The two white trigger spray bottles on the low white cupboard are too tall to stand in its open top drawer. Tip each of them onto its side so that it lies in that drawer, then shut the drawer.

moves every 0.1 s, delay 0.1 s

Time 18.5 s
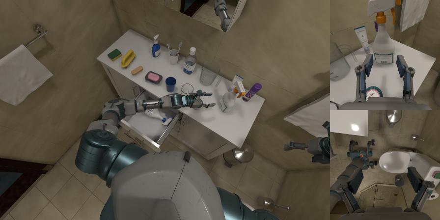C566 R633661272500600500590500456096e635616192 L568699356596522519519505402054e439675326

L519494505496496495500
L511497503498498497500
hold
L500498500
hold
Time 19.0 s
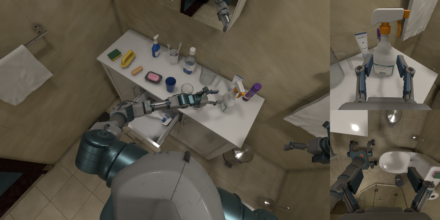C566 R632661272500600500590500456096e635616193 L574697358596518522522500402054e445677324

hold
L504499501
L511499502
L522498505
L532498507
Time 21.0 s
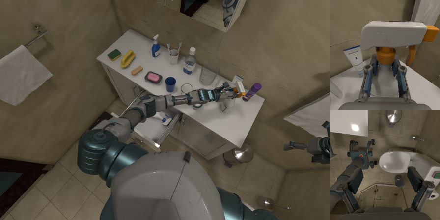C566 R632661272500600500590500456096e635616193 L600696364596518522523500403029e473668328

hold
hold
hold
hold
L498495498
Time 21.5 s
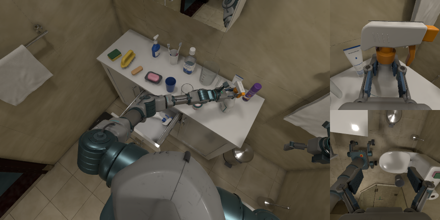C566 R632661272500600500590500456096e635616193 L600696364596518522523500403029e473668328

L497490498
L494479498501501502500
L490468496501502503500
L481464492500503505500
L472463488500503507500
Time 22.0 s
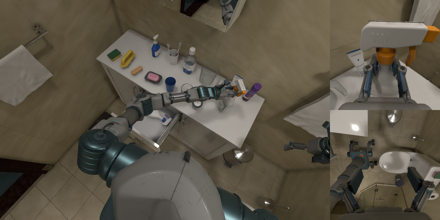C566 R632661272500600500590500456096e634616192 L595687362595524520521501402029e465667331

L462468483499502510500
L455476479497501512500
L450483476496501514500
L449485475496501514500
L448488474496501514500e467482511
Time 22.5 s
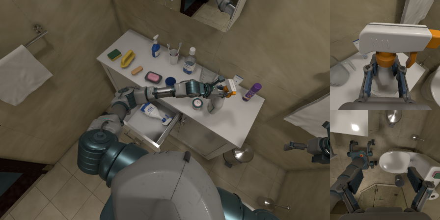C566 R632661272500600500590500456096e635616192 L572676351586547517519500402029e445662337

L449491476496501514500e469481509
L449497479497502514500e470481507
L450504482499504515500e470481506
L452514488500507515500e471483503
L453522493502509514500e471485500
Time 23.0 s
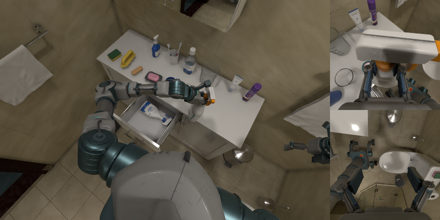C566 R633661272500600500590500456096e635616192 L545679341571570510513501401029e428653340

L454529497503511514500e472487498
L454534498503512514500e475488496
L454535499503512515500e477489496
L453535499503512515500e481490496
L453535499503513515500
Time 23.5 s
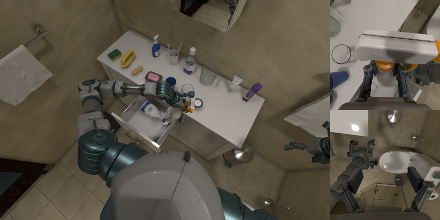C566 R633661272500600500590500456096e636616192 L521698340553585501490508401029e413647337

L454534499503512515500
L454534499503512516500
L454533499503512516500
L454534499503512516500
L454534499503511516500
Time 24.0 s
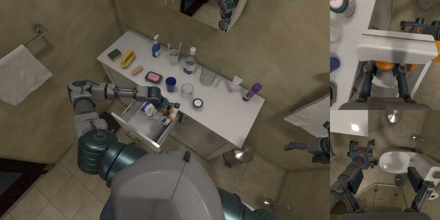C566 R633661272500600500590500456096e636616192 L497718340529596497465507407029e405645333

L454533499504511516500
L455532499504512515500
L461527499503510514500
L468521499503508512500
L478514499503505509500
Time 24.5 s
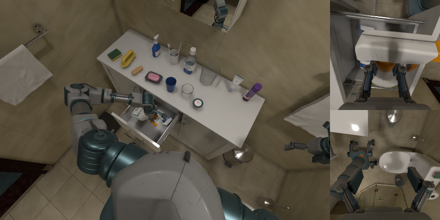C566 R633661272500600500590500456096e636616192 L476736340505600498445501416029e402646330

L487507499502503506500
L494500499
hold
L500496500502500502500
hold
